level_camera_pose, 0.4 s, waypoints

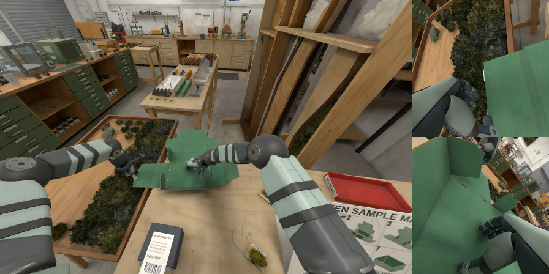R -63 650 418, 1 100 1, -87 0 49, 64, tips 13 3 105, 17 80 105, 3 79 105, -11 81 102. L -371 646 387, 25 92 -29, 60 -39 -70, 22, tips 13 -16 90, 13 -63 91, 5 -37 63, -8 -34 56. Base. Head 0 43. Camera 665, 0 68 73, 100 0 0
R484663355501600501413500549064t500500500i500500500m500500500r500500500 L407662347525592471560461430022t500500500i500500500m500500500r500500500 B500500500 E500500

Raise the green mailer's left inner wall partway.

R485666354501600500413500549069t500496500m501500501 L410667348524592470560462430022t501500500
